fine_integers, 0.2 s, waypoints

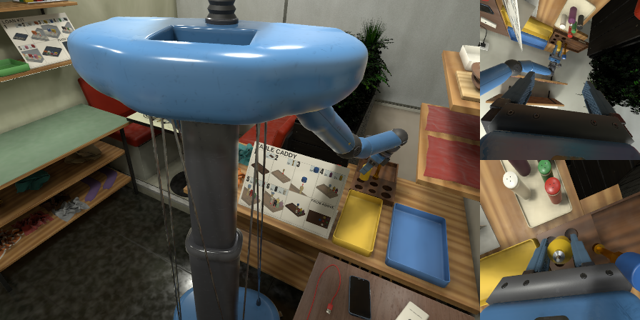R 484 -601 124, 19 31 -93, 85 -53 0, 41. L 511 -86 437, -3 -85 -53, 100 -4 0, 94. Base. Camera -708 -158 915, 82 12 -56, 16 -99 2
48417,-60075,12398,-25504,-14159,-4884,4126,51125,-8641,43678,16398,15811,-9100,9400,0,0,0

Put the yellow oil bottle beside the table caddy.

48236,-61708,12356,-26676,-12318,-5107,3779,51137,-8626,43673,16395,15807,-9100,9400,10,-8,0
